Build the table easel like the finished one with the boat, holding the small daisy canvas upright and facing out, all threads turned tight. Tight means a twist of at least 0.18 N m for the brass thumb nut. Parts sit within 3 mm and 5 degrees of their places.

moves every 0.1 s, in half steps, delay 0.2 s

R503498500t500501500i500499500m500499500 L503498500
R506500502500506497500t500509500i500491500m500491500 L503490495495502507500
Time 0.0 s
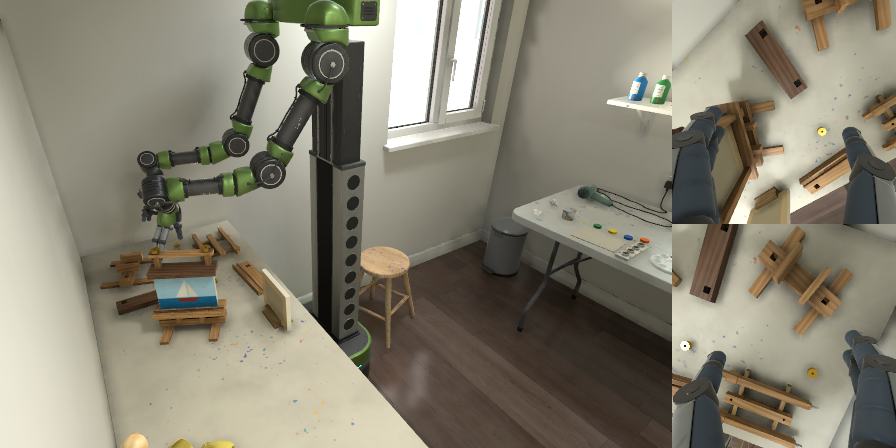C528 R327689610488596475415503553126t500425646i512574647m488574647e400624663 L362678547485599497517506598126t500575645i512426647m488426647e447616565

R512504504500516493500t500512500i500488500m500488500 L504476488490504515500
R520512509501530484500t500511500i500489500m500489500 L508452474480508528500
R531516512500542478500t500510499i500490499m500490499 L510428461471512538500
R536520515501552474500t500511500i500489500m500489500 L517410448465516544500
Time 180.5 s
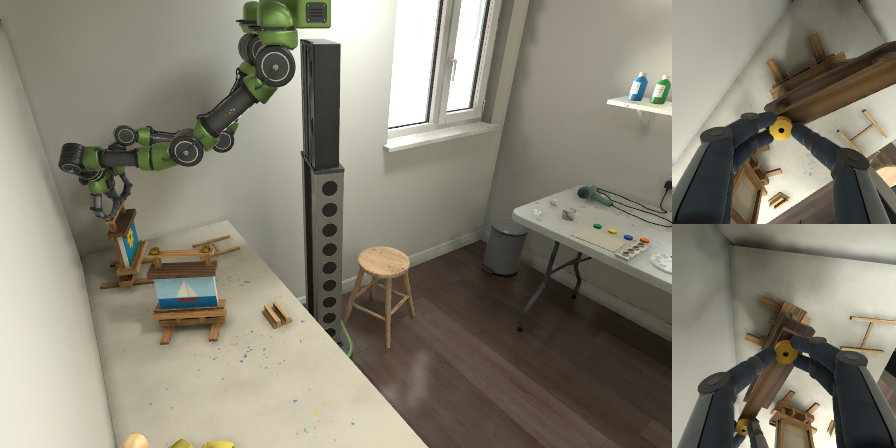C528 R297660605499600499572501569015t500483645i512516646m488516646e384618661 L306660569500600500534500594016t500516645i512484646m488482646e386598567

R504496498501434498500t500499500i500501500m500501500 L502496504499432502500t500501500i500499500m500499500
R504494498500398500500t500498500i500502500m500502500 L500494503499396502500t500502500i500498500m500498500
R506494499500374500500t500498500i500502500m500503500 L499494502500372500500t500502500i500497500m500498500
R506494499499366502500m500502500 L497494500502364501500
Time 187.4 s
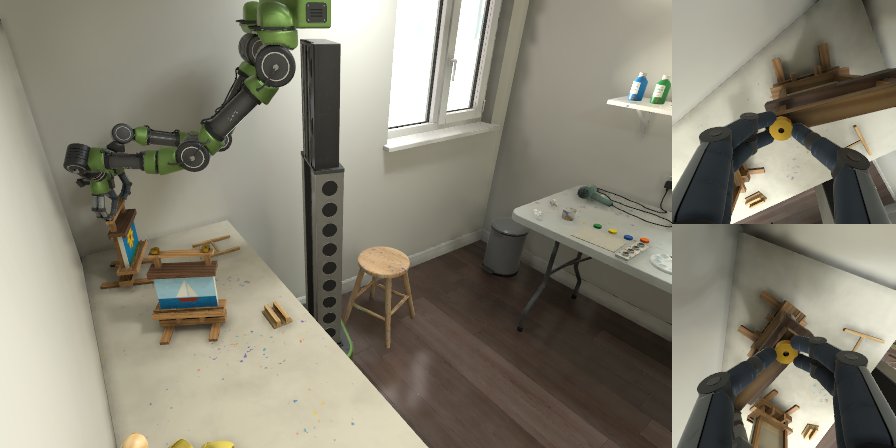C528 R297660605500600500563500577016t500483645i512515646m488517646e382617661 L306661569499600500522501597016t500516644i512483646m488483646e390603567

hold
hold
R503498500500490500500t500506498i500495498m500494498 L503496502500488500500t500496498i500504498m500503499
R501498498500472500500t500502499i500498499m500498499 L502496504500470500500t500499499i500501499m500501499
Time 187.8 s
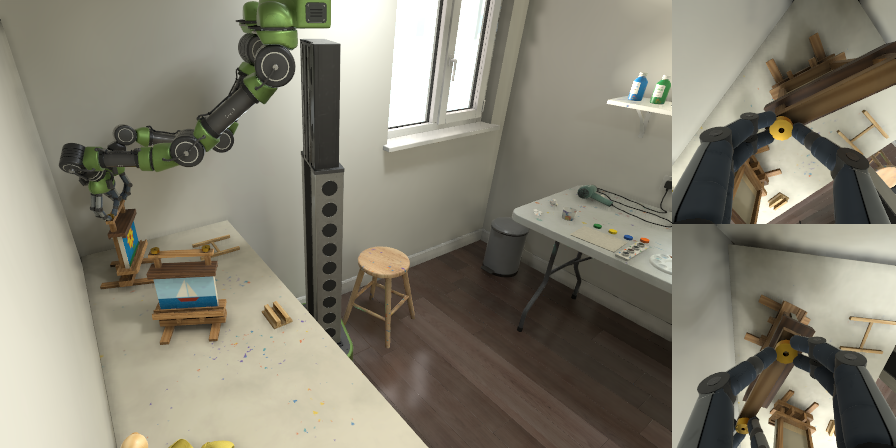C528 R297660605500600499571501570015t500483644i512515646m488517646e384618661 L306660570500600500534500594016t500516645i512483647m488483646e386599567

R502496497500434500500t500499500i500501500m500501500 L500496503500432500500t500501500i500499500m500499500
R504494498502398501500t500498500i500502500m500502500 L499492504499396502500t500502500i500498500m500498500
R506494499500374500500t500498500i500502500m500503500 L499494502500372500500t500503500i500497500m500498500
R507494500499366502500m500502500 L499494502502364501500i500498500
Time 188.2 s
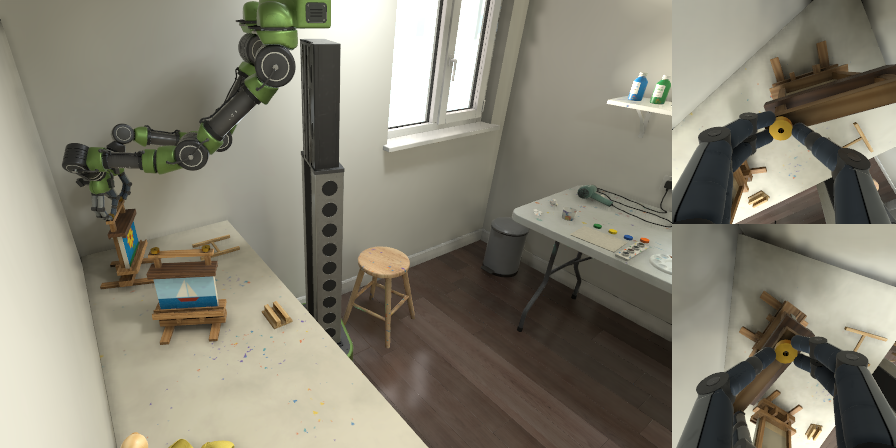C528 R297660605500600500552500585018t500482645i512517646m488518646e383618661 L306660570500600500508500600019t500517645i512482646m488481646e389602567

R506496502497366500500t500499500 L497498500502364501500t500501500
R506498502500368500500 L498500499500366503500
R502500504500370500500t500501500 L501502498500368503500t500501500
R502502504500376500500t500501500i500501500 L504504498500374503500
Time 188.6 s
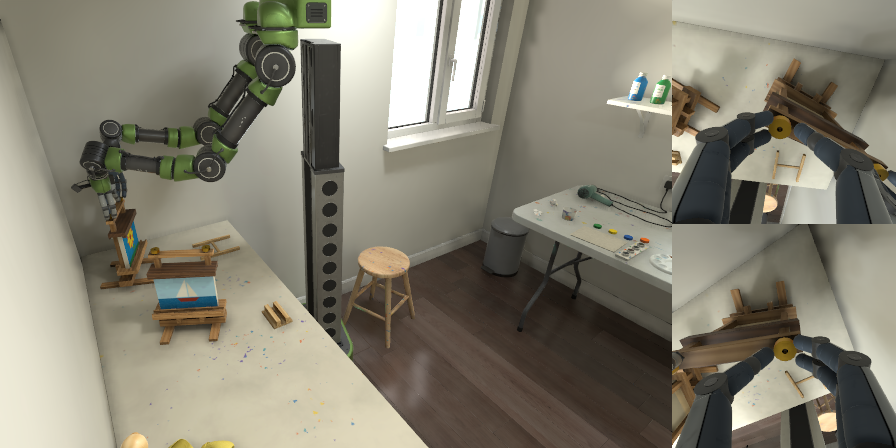C528 R298659605499600500474500597022t500480645i512519646m488520646e374612660 L305660570501600500432501574023t500520645i512480646m488479646e401612570

R503502502498414499500t500499500 L506502499500412503500
R504500501500456497500t500499500 Lm500501500
Lt500501500
R502496501500498500500i500501500m500501500
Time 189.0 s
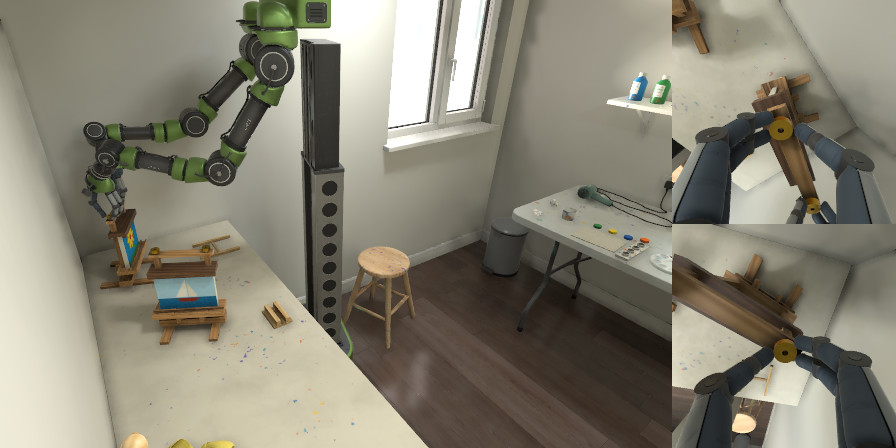C528 R298660605499600499420500560022t500480645i512519646m488520646e363601654 L305660569499600500401499516024t500521645i512480646m488479646e408618574

Rt500499500 L502498501i500499500
Rt500499501
Rt500502501i500496500m500496500 Lt500497500i500504500m500503500
Rt500504500 Li500505500m500504500
R502500501500502500500t500505500i500496500m500495500 Lt500496500
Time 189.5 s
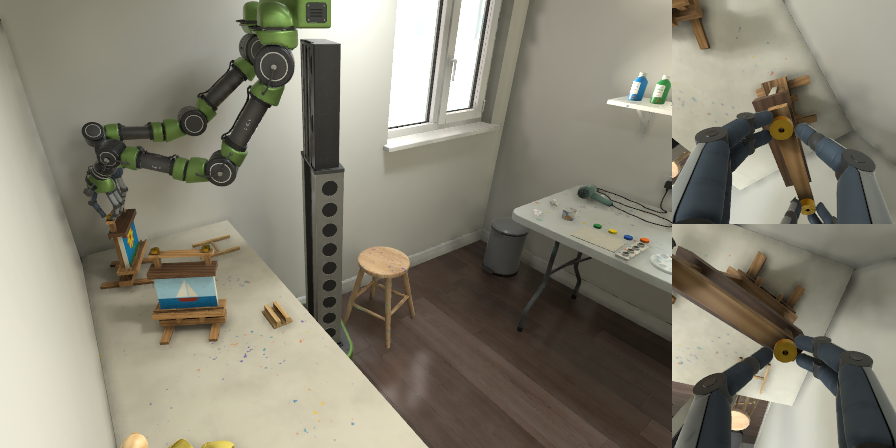C528 R298660605500600499419500558024t500479645i512520646m488520646e362599654 L305660569499600500401499513024t500521645i512480647m488480646e409618574

R504500501500506500500t500503499i500498499m500499499 L502496501500504500500t500501500i500501499m500499500
R504498501500516500500t500505498i500496499m500497499 L502496501500514500500t500498499i500502499m500501499
R504498501500550500500t500507497i500495498m500495498 L500498503500542500500t500494498i500505498m500504499
R503496500500586500500i500494498 L500498503500572500500t500497499i500503499m500502499
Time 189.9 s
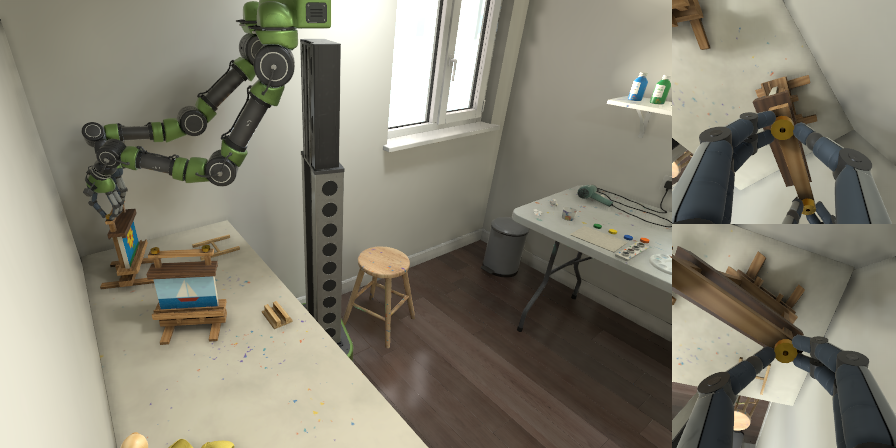C528 R298660605500600499419500559018t500482646i512517647m488517647e362600654 L305660569499600500401499514019t500519645i512482647m488483646e409618574

R501498498500610500500m500494498 L502498504500594500500t500497499i500503499
R500496497500620500500t500506498i500494498 L505496503500602500500t500497499i500504499m500502499
R498496499499622502500t500507498i500493498m500494498 L506498502500604500500t500496498m500503499
R498496499497622500500 L504498501500598500500i500505499
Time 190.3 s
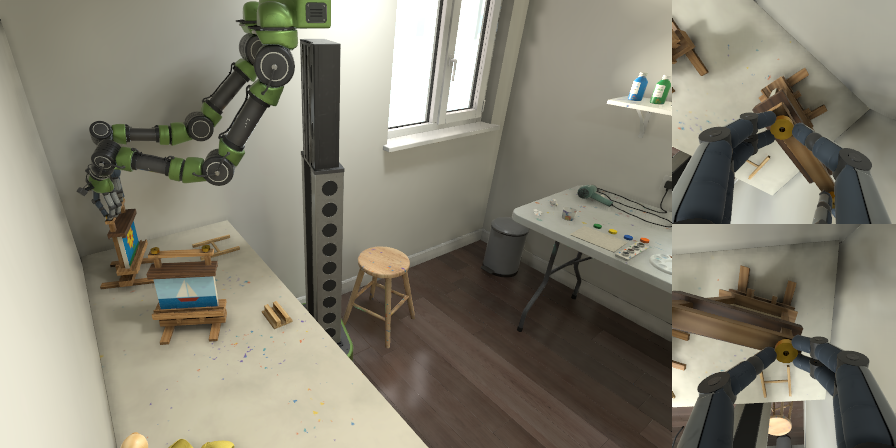C528 R298660605500600500452500588016t500483645i512517646m488517646e368607658 L305660569500600500413500549017t500518644i512483646m488484646e406616572

R500498503497622500500 L503498500502568501500t500495499
R500498503497614500500t500508497 L503498500502534501500i500506498
R502498504499580502500m500493498
R503498502t500509497i500493498 Lt500494498i500506498m500503499
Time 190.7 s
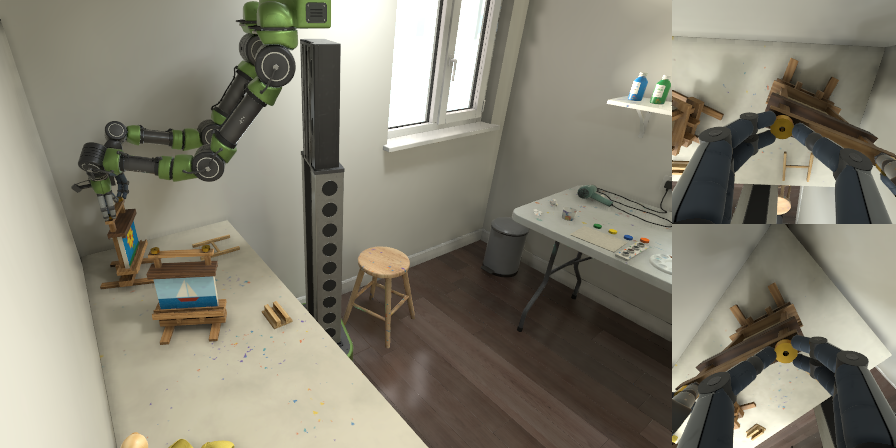C528 R297660605500600500524500597016t500483645i512516646m488516646e378615661 L305660569500600500453500588017t500517644i512483646m488484645e399611569

L503498502t500493497i500507498m500504499
Lt500492497m500505499
Li500508497
hold
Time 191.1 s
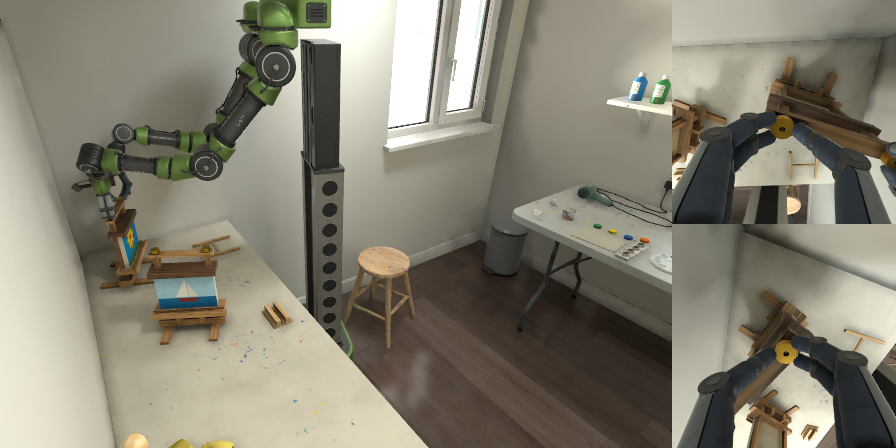C528 R297660605499600499556501583016t500483645i512516646m488517646e383618661 L306660569499600500457500590016t500517645i512483646m488484645e399611569

hold
Rt500507498i500495498m500494498 Lt500494498i500506498m500504499
R502498501500494500500t500502499i500498499m500498499 L502498501500494500500t500498500i500502500m500501500
R503496500500466500500t500499500i500501500m500501500 L499494502500466500500t500501500i500499500m500499500
R503492500500434500500t500498500i500502500m500502500 L499492502500436500500t500502500i500498500m500498500
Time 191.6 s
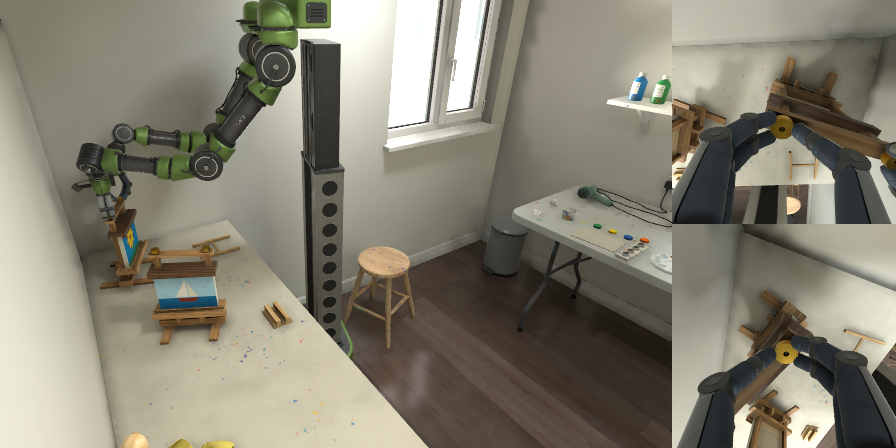C528 R297660605499600500556501583017t500483645i512516646m488517646e383618661 L306660569500600500457500590016t500517644i512483646m488485646e399611569

R503492500500408500500t500497500i500503500m500504500 L499492502500408500500t500503500i500497500m500497500
R503494500500394500500t500496500i500504500m500505500 L500494500499396502500t500504500i500496500m500497500
R504500501500386500500t500495500i500505500 L501500498499390502500t500503500
R505504503500390500500 L504504498500394503500
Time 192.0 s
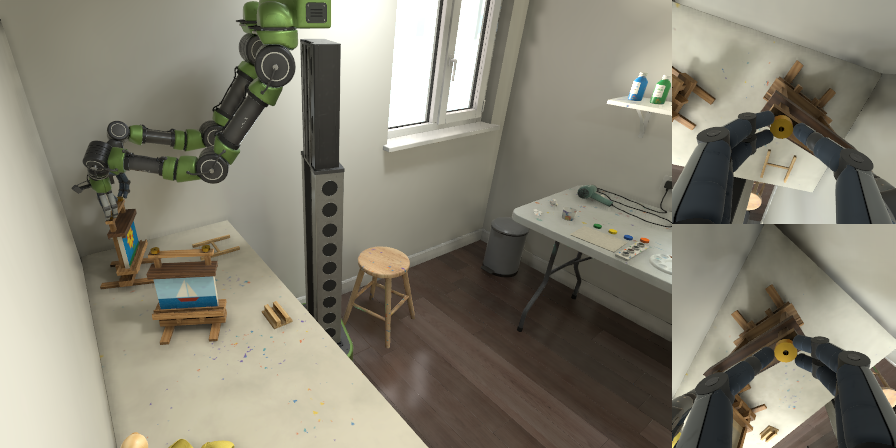C528 R297659605500600500518500598022t500480645i512519646m488520646e379615661 L305659569500600500425500566022t500520645i512480647m488481646e403614570

R503502502497424500500 L503504500500426503500m500498500
R503500502498462499500m500501500 Lt500501500i500499500m500498500
L502500501500488500500t500502501i500499500m500498500
L504498501500498500500i500499500m500498500
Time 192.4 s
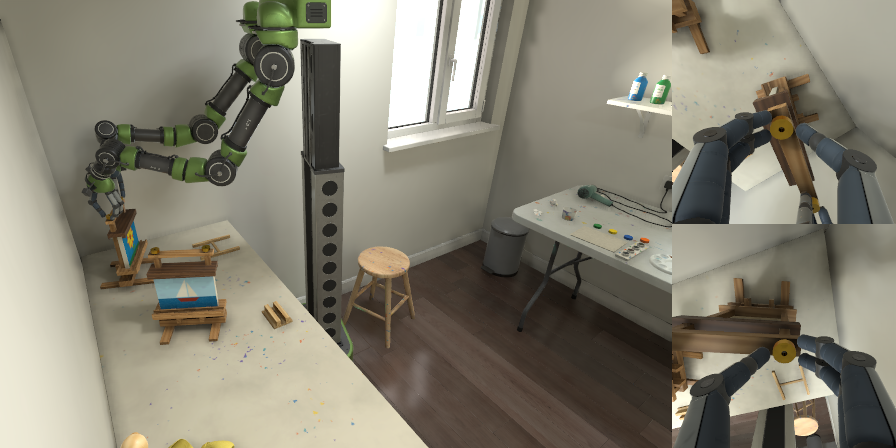C528 R298660605499600499461500592030t500476645i512523646m488523646e370609659 L305660569499600500401499516026t500522645i512478647m488479646e408618574

Lt500502501i500499500
Lt500501500
Rt500503500i500496500m500496500 Lt500496500i500504500m500504500
R501498498t500504500i500495500m500495500 Lt500489500i500511500m500511500
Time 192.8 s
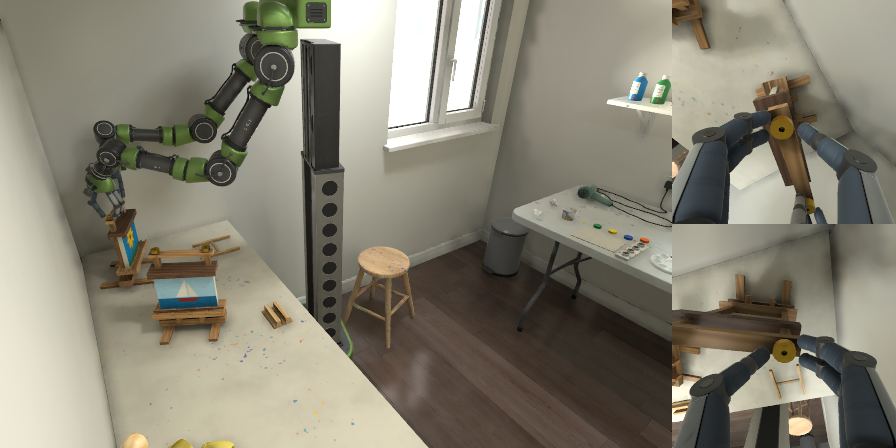C528 R298660605500600500459500591030t500476645i512523646m488523646e369608658 L305660569499600500401499513029t500524646i512477647m488477646e409618574

R501500496t500504500 L503498500t500493498i500505499m500504499
Rt500504500i500495500m500495500 L503498500500502500500t500498500i500502500m500502500
Rt500504500m500496500 Lt500494498i500505498m500504499
Rt500505499i500496499m500496499 L503498500t500484494i500513496m500512496
Rt500512495i500491496m500490496 L503498500500502500500t500475488i500520492m500519493
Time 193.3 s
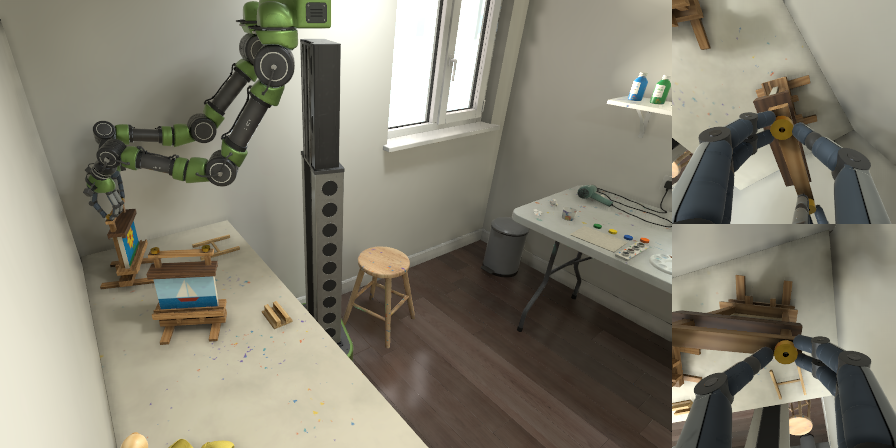C528 R297660605500600500459500591022t500480645i512519646m488519646e369608658 L305660569499600500401499514018t500518645i512482647m488482646e409618574

Lt500474487i500522491m500520492
Rt500511496i500491498m500490497 L503498500500504500500i500521491m500520491
Ri500492498m500490497 L503498500500520500500t500481491i500516494m500516494
Rt500511496m500489497 L503500500500540500500t500483493i500514495m500514495
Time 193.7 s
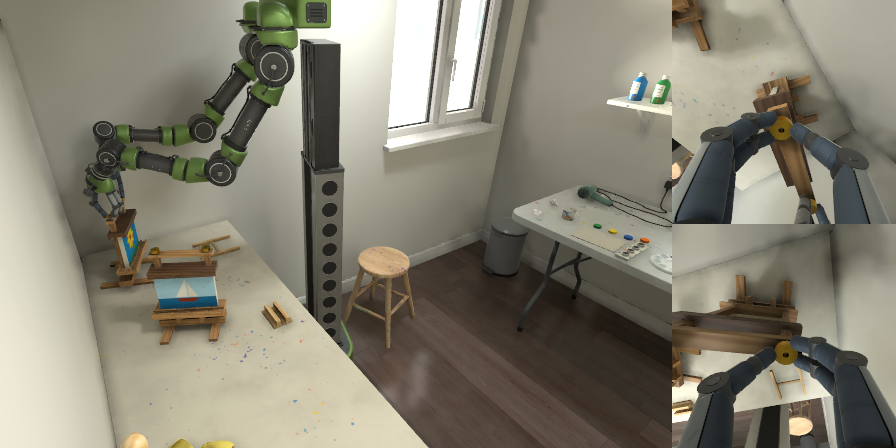C528 R297660605500600500459500591015t500483644i512515645m488517646e369608658 L305660569500600500401500515013t500515644i512484646m488484646e409618574

Rm500490497 L502500501500554500500t500482492i500515494m500515494
L503500502500562500500t500479490i500518493m500517493
Rt500510497i500494498m500492497 L504500501500564500500t500477488i500520491m500519492
Rt500509497 L504498501500562500500t500476487
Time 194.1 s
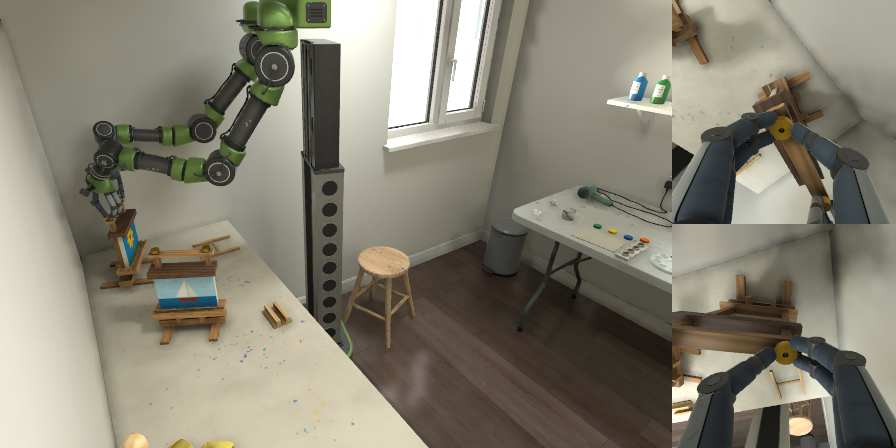C528 R297660605500600500459500591015t500483644i512514646m488516646e369608658 L305660569500600500406500534014t500515644i512484646m488485646e407617573

L503498500502550501500
Rt500509497i500495498m500493498 L503498502502536501500t500476488
Rt500508497 L504498501500526500500
L504498501500522500500
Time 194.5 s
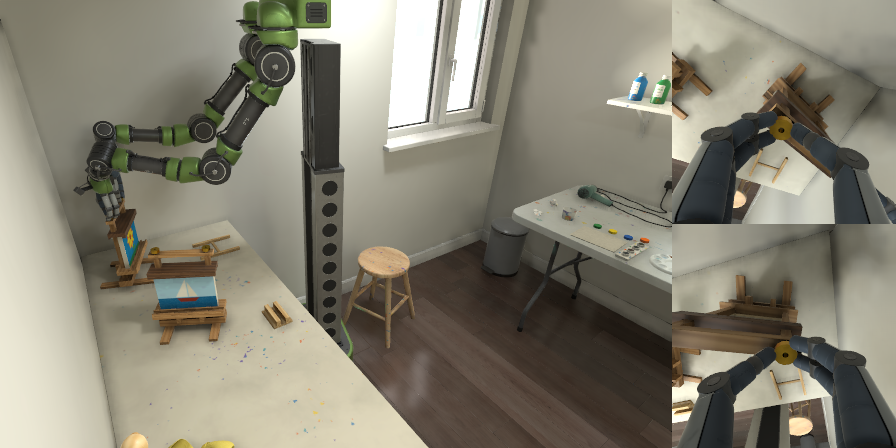C528 R297660605500600500459500591015t500483645i512514646m488516646e369608658 L306661569500600500422500562013t500515644i512484646m488485646e404615571

L503498500500522500500
L503498500500500500500
hold
hold
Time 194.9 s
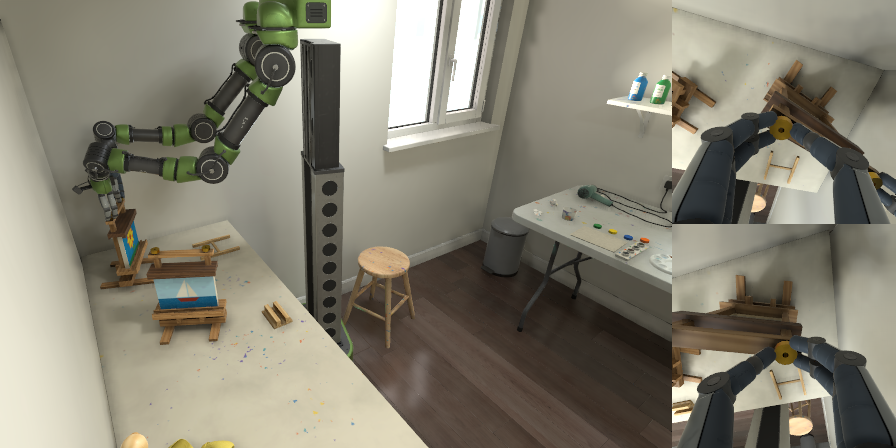C528 R297660605500600500459500591016t500483645i512515646m488516646e369608658 L306661569500600500434500575013t500515644i512484646m488485646e403614570

hold
Li500520491m500520491
hold
L503498502500506500500
L503498502502516501500
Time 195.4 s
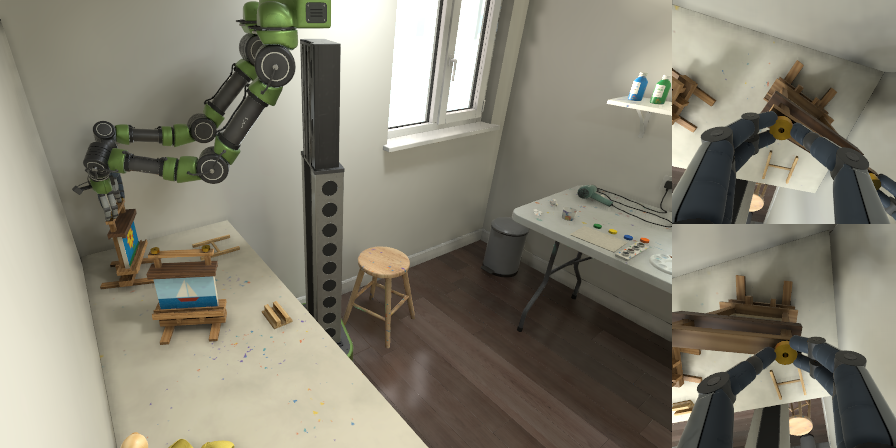C528 R297660605500600500459500591016t500483645i512515646m488516646e369608658 L306661569500600500432500573013t500515644i512484646m488485646e403614570

L504498501502524501500
L503498500502528501500
L503498500500530500500
L502498501500530500500
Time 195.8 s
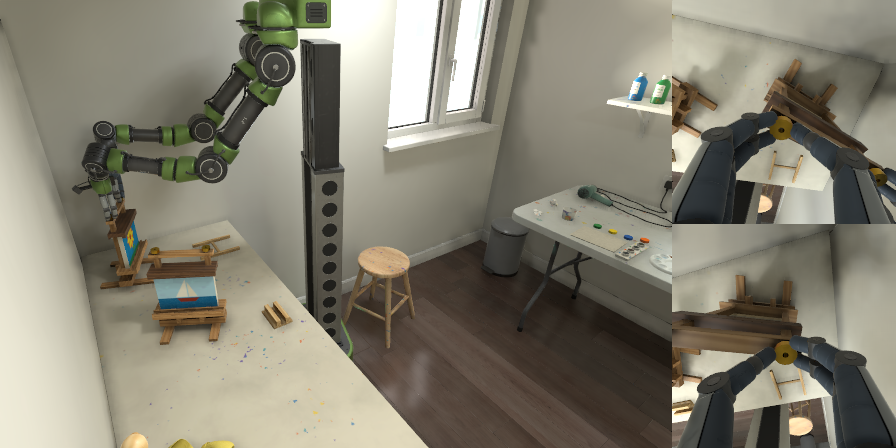C528 R297660605500600500459500591016t500483645i512515646m488516646e369608658 L306661569500600500437500578013t500515644i512484646m488485646e402613570

L504498501500526500500
L504498501500518500500
L504498501500514500500
L503498500500500500500
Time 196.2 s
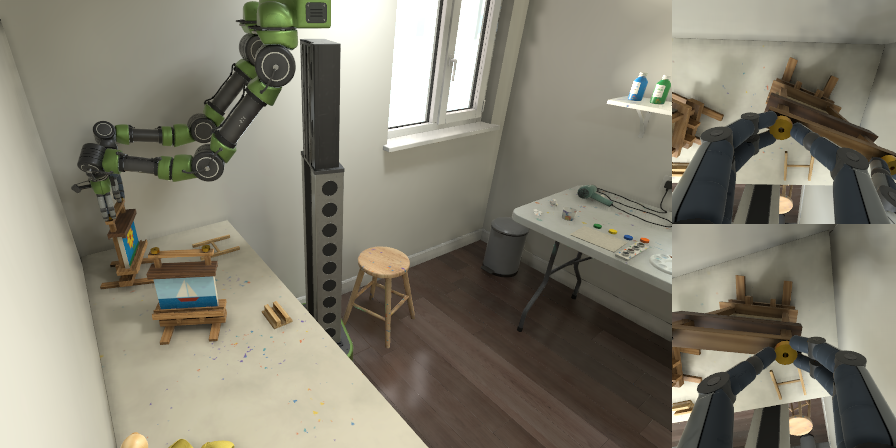C528 R297660605500600500459500591016t500483645i512515646m488516646e369608658 L306661569500600500452500588013t500515644i512484646m488485645e400611569

hold
hold
hold
hold
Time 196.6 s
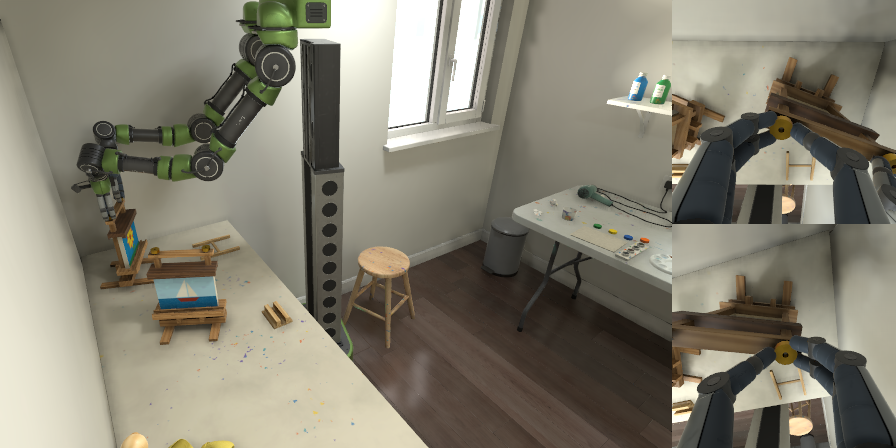C528 R297660605500600500459500591016t500483645i512515646m488516646e369608658 L306661569500600500453500588013t500515644i512484646m488485645e399611569

L503498500500504500500
Ri500496499 L504498501500508500500
L504498501500510500500
L504498501499510502500
L503498500500508500500
hold
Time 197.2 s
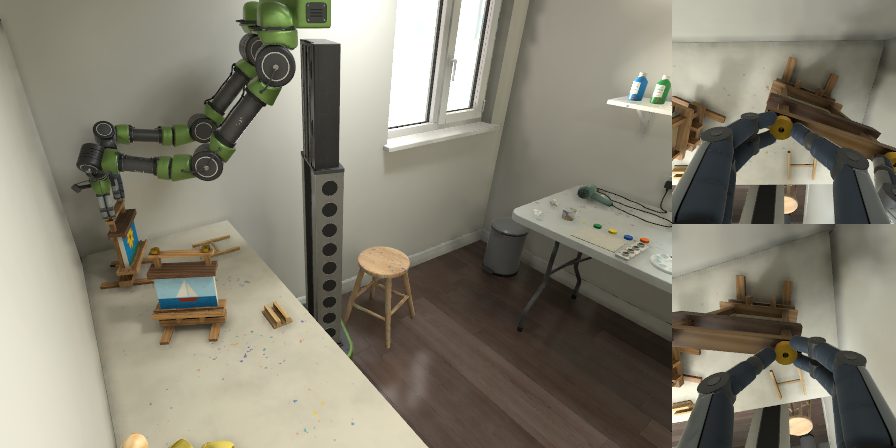C528 R297660605500600500459500591016t500483645i512515646m488516646e369608658 L306661569500600500455500589013t500515644i512484646m488485645e399611569

hold
hold
Rt500512495i500492497m500489496 Lt500481492i500517493m500516493
Rt500517492i500488495m500485494 L503496500t500485494i500515495m500513495
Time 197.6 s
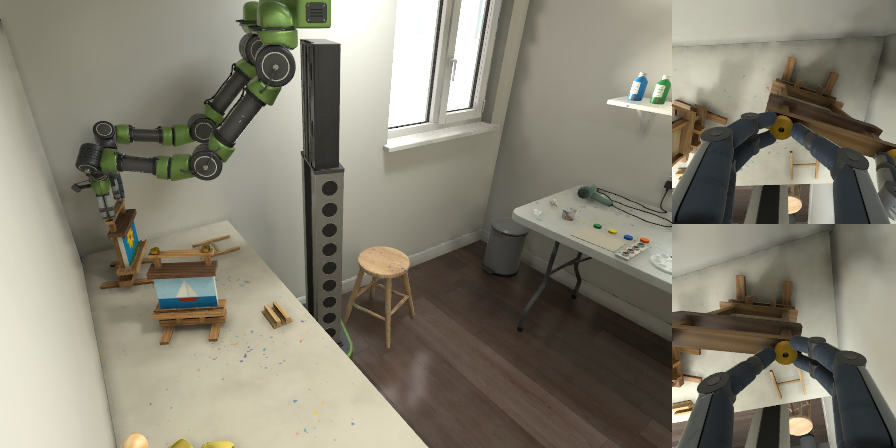C528 R297660605500600500459500591015t500483644i512515646m488516646e369608658 L306660569500600500458500591013t500515645i512484646m488485645e399611569

R502500501500502500500 Lt500487495i500513495m500512495
R502500501500504500500t500517493m500485494 Lt500488496i500511496m500510496
R502498501500510500500i500488496 Lt500490497i500510497m500508497
R504498501500518500500 Lt500491497i500509497m500507497
R504498501500524500500t500518492i500487495m500484493 Lt500492497i500508497m500506498
R503500500500526500500t500521490i500485494m500482492 Li500507497m500505498
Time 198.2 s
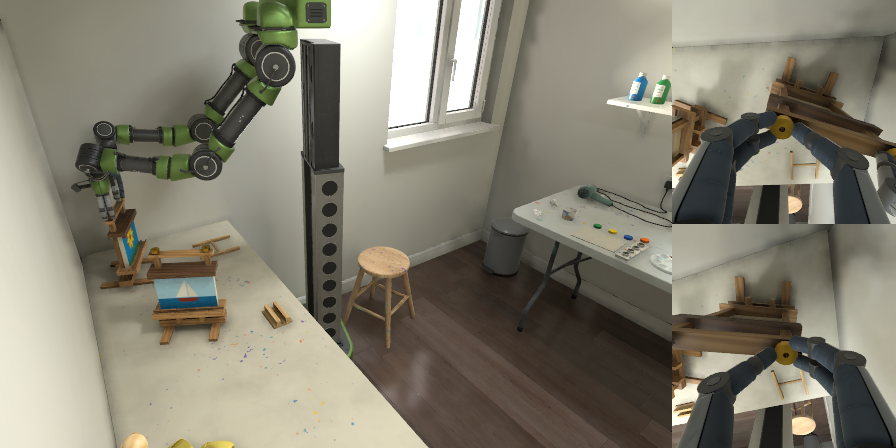C528 R297660605500600500463500593014t500484644i512514646m488516646e369608658 L306660569500600500458500591015t500517645i512484646m488486646e398610568

R502500501500528500500t500523489i500484493m500480491 Lt500493498i500507498
R502498501499528502500t500524488i500483493m500479491 Lm500504498
R502498501499524502500
R503498500500516500500 Lt500494498i500507498
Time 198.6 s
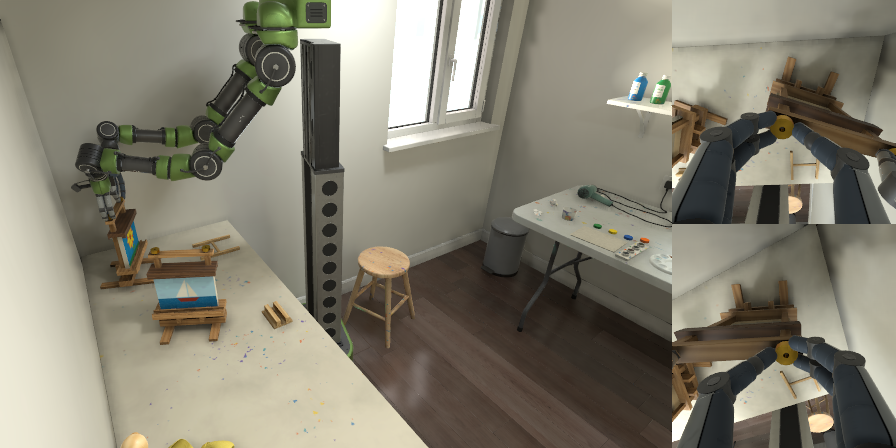C528 R297661605500600500477500597014t500484644i512514646m488516646e371610659 L306660569500600500458500591015t500517645i512484646m488485646e398610568

R503498500500512500500 Li500506498
R503498500500510500500 Lm500504499
R502498501498512499500
R502498501498512499500
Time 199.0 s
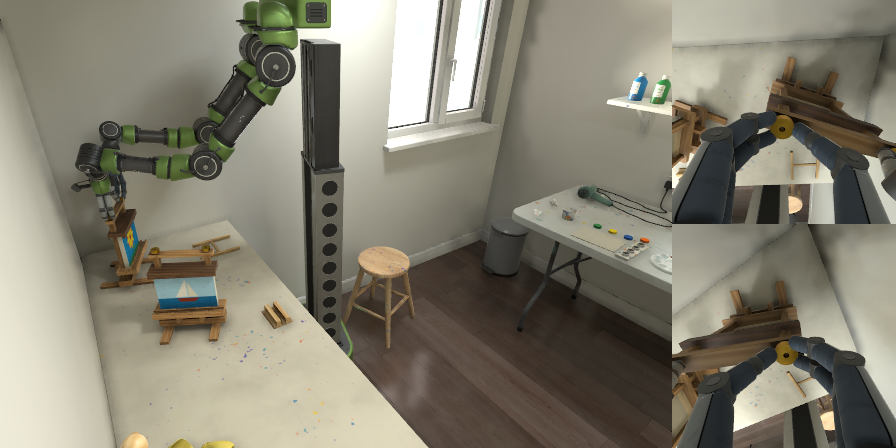C528 R297660605500600500487500599014t500484644i512514646m488516646e373611659 L306660569500600500458500591015t500517645i512483647m488485645e398610568

R502498501500512500500
R503498500500496500500 L503498500500500500500
hold
hold
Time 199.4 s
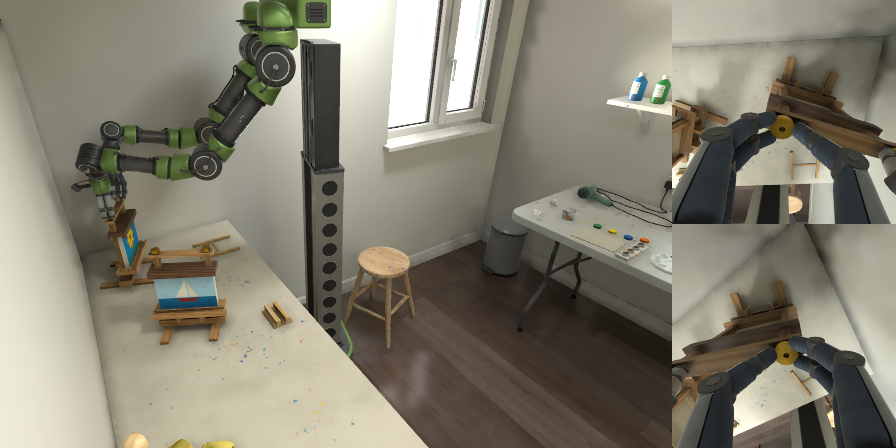C528 R297660605500600500493500600014t500484644i512514646m488516646e374612660 L306660569500600500458500591015t500517645i512483647m488485646e398610568

hold
hold
R504498501499508502500 Lt500495498
R504498501499514502500 Lm500503498
R503498500500516500500 Li500505498
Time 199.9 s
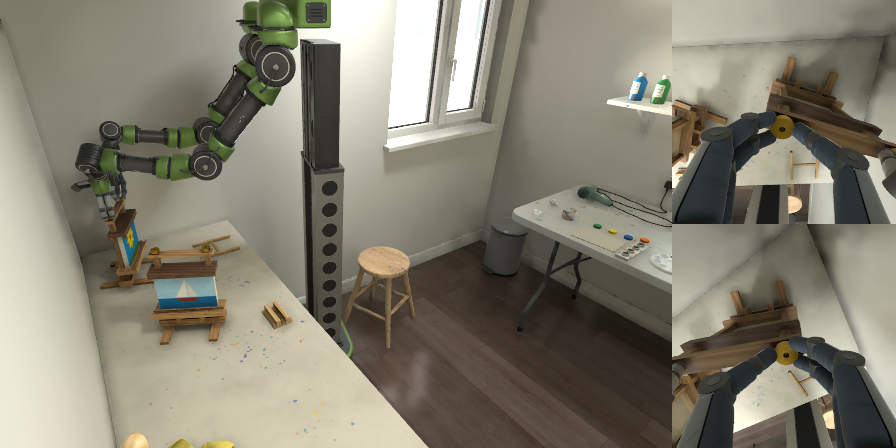C528 R297660605500600500489500599013t500484644i512514646m488516646e373611660 L306660569500600500458500591015t500517645i512483647m488485646e398610568

R502498501500514500500 Lt500494498i500506498m500504498
Lt500492497i500507497m500505498
Lt500490497i500509497m500507498
hold
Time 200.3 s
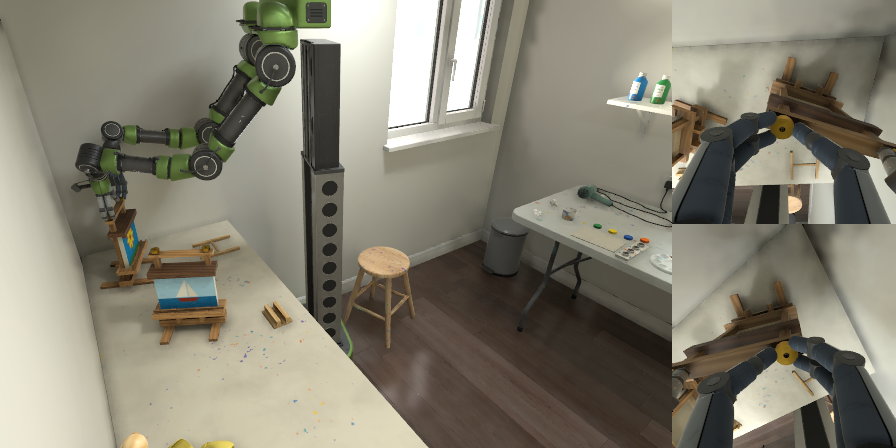C528 R297660605500600500496500600014t500484644i512514646m488516646e375612660 L306660569500600500458500591016t500517645i512483647m488485645e398610568

Lt500489497i500509497
Lt500490497
Rt500518492i500487495m500483493 Lt500493498i500506498m500505498
Rt500506498i500495499m500494498 Lt500498499i500502499m500502499
Rt500499500i500501500m500501500 Lt500501500i500499500m500499500
R503498500t500498500i500502500m500502500 Lt500502500i500498500m500498500
Rt500497500i500503500m500503500 Lt500503500i500497500m500496500
Rt500497500i500504500m500503500 Lt500504500i500496500m500496500
Rt500489500i500514500m500511500 Lt500511500i500490500m500487500
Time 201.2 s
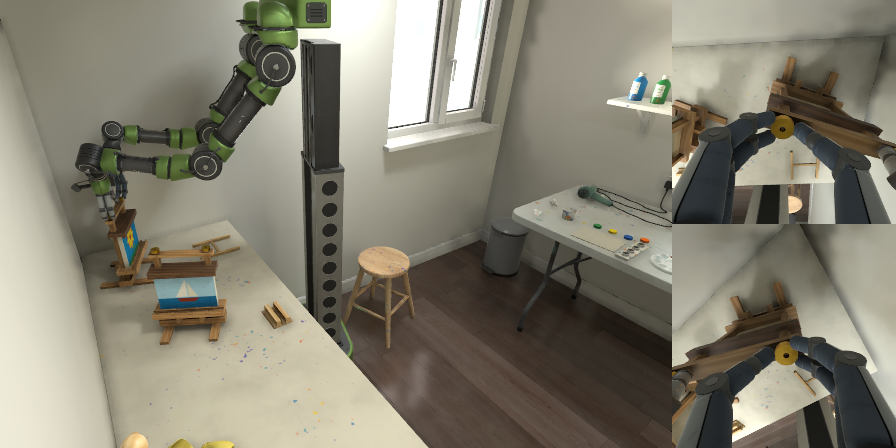C528 R297660605500600500498500600019t500481644i512515646m488519646e375613660 L306660569500600500458500591019t500519646i512482647m488484646e398610568

Rt500491501i500516500m500511500 Li500491500m500486500
Rt500493501i500512500m500507500 Lm500491501
Rt500497501i500504500 L503498502m500497501
Ri500499500
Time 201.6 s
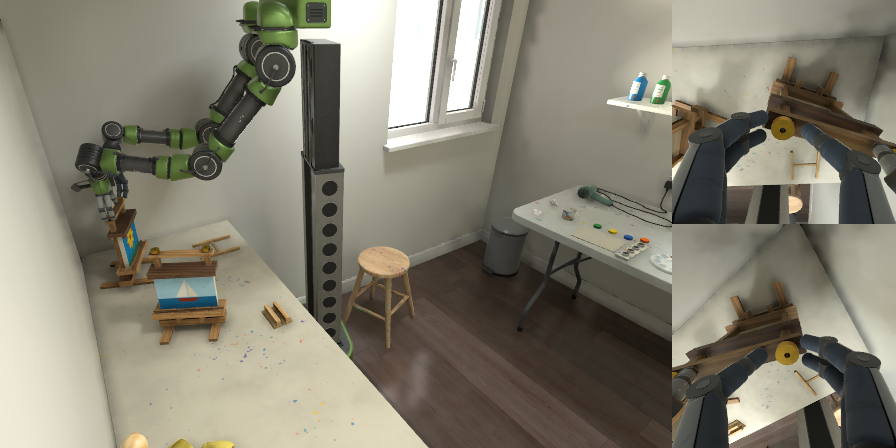C528 R297660604500600500498500600036t500473645i512526646m488527647e375613660 L306660569500600500458500591036t500528646i512474647m488474646e398610568

Rt500499500 Li500499500m500501500
R503494502 L502496501
R503476502 L504478501
R508458506 L510458500
R528450522 L537448499
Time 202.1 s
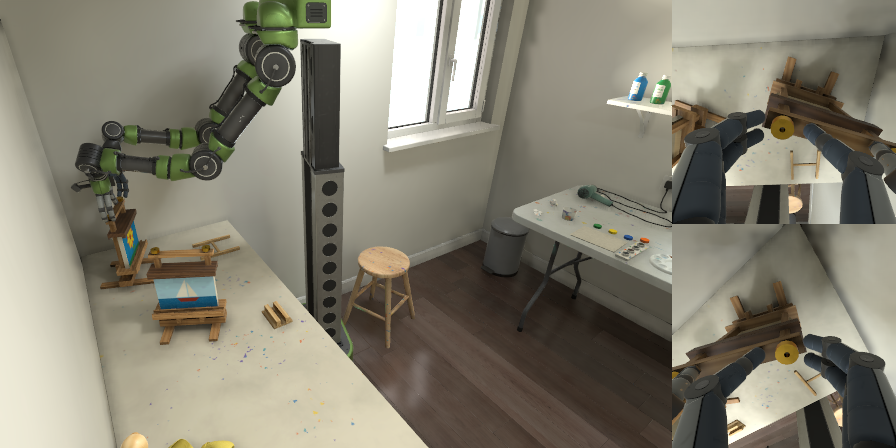C528 R297660605500600500498500600042t500470645i512529646m488529647e375613660 L306660569500600500458500591042t500530646i512471647m488471647e398610568

R555454543 L568454497
R580468563 L601468495
R593480573 L618480495
R593492573 L618490495
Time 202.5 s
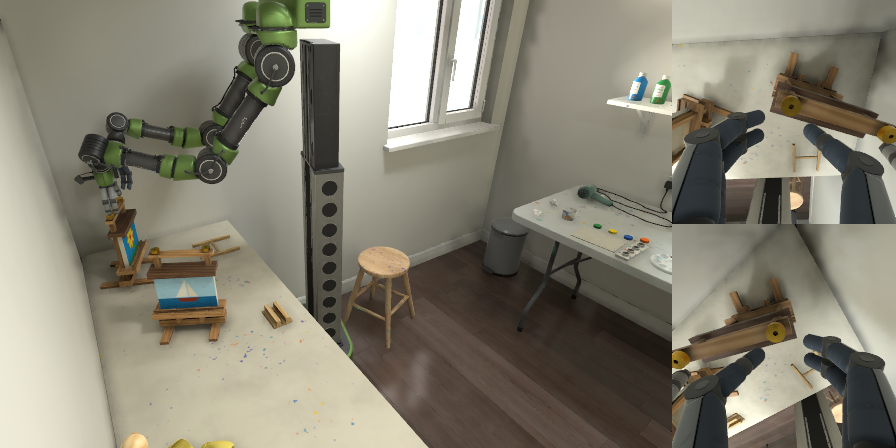C528 R303652609500600500498500600042t500470645i512529646m488529647e378615662 L313652569500600500458500591042t500530646i512471647m488471647e402613569

R582496565 L604496495
R562498551 L579498495
R545498537 L558500497
R525500520 L533500499
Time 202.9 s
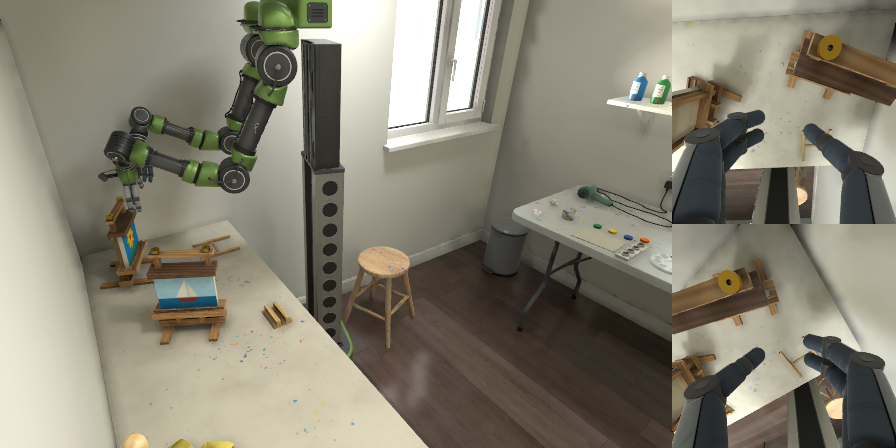C528 R317650620499600499498501600042t500470645i512529646m488529647e392624670 L331650568499600500458500591042t500530646i512471647m488471647e418623570

R513500509
L506498499
hold
hold
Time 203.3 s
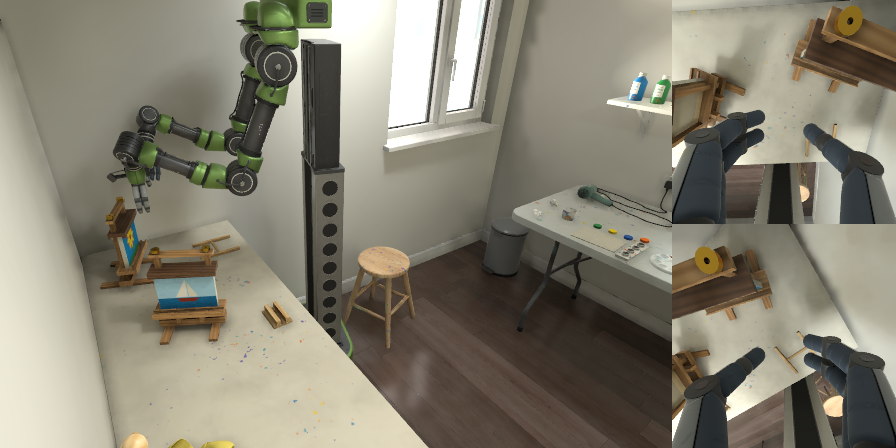C528 R323650625500600500498500600042t500470645i512529646m488529647e397626673 L338650567500600500458500591042t500530646i512471647m488471647e424625571

hold
L502498501
hold
hold
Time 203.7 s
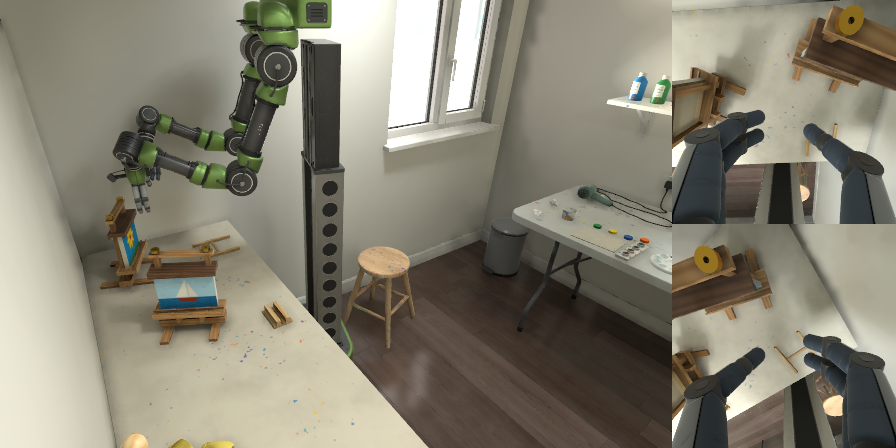C528 R323650625500600500498500600042t500470645i512529646m488529647e397626673 L338650567500600500458500591042t500530646i512471647m488471647e424625571

hold
hold
hold
hold
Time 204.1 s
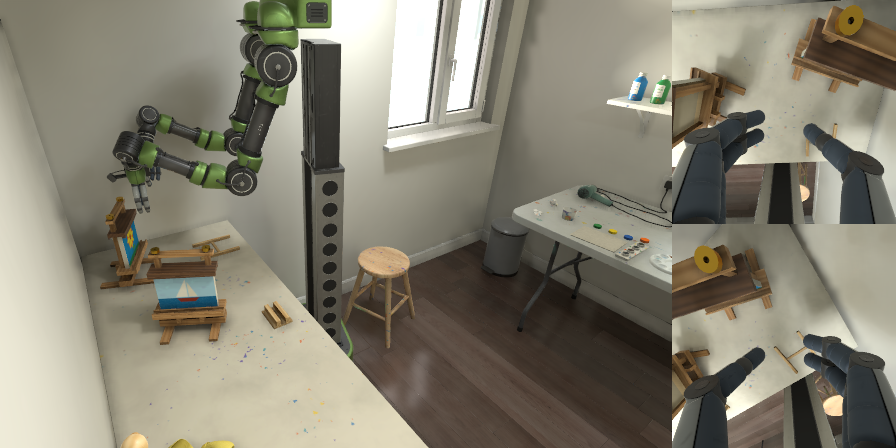C528 R323650625500600500498500600042t500470645i512529646m488529647e397626673 L338650567500600500458500591042t500530646i512471647m488471647e424625571

done
